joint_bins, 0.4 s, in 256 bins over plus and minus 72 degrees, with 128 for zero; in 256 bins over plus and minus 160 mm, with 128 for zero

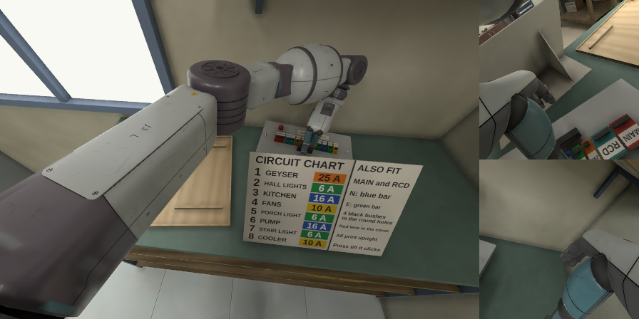R joints 81 112 -42 131 -101 74 -122, 470 -547 409, 0 0 -100, 87 -49 0, 119, tips 21 -14 152, 30 130 154, 6 130 155. L joints 107 -14 -96 44 107 -111 -137, 689 -222 128, 7 5 -100, 94 -33 5, 85, tips 21 14 152, 22 -130 153, 8 -54 93. Torso joints 470. Base. Head 3 52. Camera 197 4 624, 62 3 -79, 5 -100 0

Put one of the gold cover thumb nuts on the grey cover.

128 128 129 128 128 129 128 255 128 128 128 128 128 128 128 128 128 130 138 126 144 132 131 133 122 128 113 130 128 145 130 128 128 128 128 128 128 128 128 128
